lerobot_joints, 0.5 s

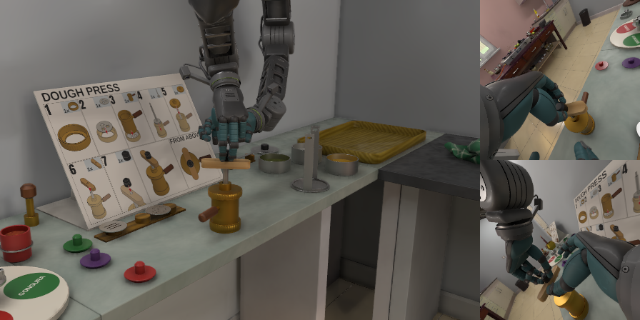R joints -16 26 -61 96 57 33 25, 246 76 944, 26 94 -21, 96 -25 11, 72, tips 15 3 125, 23 90 126, 7 90 125, -10 40 66. L joints 68 22 -124 113 60 -100 -165, 271 153 927, 0 1 -100, -2 -100 -1, 15, tips 15 -31 123, 24 -60 124, 6 -62 124, -10 -43 55. Torso joints 555. Base. Camera 530 1165 1215, -27 -92 -28, -96 28 1
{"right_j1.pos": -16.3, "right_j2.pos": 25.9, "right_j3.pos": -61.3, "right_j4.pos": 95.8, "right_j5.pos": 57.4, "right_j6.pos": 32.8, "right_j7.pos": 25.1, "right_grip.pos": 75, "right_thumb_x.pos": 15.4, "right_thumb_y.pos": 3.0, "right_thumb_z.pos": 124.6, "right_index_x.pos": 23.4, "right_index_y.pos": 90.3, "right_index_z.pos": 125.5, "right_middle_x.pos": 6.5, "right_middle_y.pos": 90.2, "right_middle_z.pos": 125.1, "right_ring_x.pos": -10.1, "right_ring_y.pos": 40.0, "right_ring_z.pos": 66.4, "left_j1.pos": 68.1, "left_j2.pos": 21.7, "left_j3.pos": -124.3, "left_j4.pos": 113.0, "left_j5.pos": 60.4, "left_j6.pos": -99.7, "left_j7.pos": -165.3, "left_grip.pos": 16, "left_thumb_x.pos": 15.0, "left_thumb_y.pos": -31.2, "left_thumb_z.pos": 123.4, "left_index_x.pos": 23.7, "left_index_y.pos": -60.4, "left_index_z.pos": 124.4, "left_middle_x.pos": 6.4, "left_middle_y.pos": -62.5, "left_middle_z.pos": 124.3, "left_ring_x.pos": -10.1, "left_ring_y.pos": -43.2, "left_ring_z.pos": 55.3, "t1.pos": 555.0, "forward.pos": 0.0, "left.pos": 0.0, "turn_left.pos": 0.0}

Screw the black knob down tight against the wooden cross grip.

{"right_j1.pos": -16.3, "right_j2.pos": 25.9, "right_j3.pos": -61.3, "right_j4.pos": 95.8, "right_j5.pos": 57.4, "right_j6.pos": 32.8, "right_j7.pos": 25.0, "right_grip.pos": 75, "right_thumb_x.pos": 15.5, "right_thumb_y.pos": 2.8, "right_thumb_z.pos": 124.6, "right_index_x.pos": 23.3, "right_index_y.pos": 90.0, "right_index_z.pos": 125.5, "right_middle_x.pos": 6.6, "right_middle_y.pos": 90.3, "right_middle_z.pos": 125.1, "right_ring_x.pos": -10.1, "right_ring_y.pos": 40.4, "right_ring_z.pos": 65.7, "left_j1.pos": 68.5, "left_j2.pos": 21.2, "left_j3.pos": -125.4, "left_j4.pos": 113.6, "left_j5.pos": 58.9, "left_j6.pos": -99.4, "left_j7.pos": -166.7, "left_grip.pos": 22, "left_thumb_x.pos": 14.8, "left_thumb_y.pos": -27.4, "left_thumb_z.pos": 123.7, "left_index_x.pos": 23.7, "left_index_y.pos": -63.9, "left_index_z.pos": 124.6, "left_middle_x.pos": 6.4, "left_middle_y.pos": -65.9, "left_middle_z.pos": 124.4, "left_ring_x.pos": -10.0, "left_ring_y.pos": -43.2, "left_ring_z.pos": 55.2, "t1.pos": 554.8, "forward.pos": 0.0, "left.pos": 0.0, "turn_left.pos": 0.0}
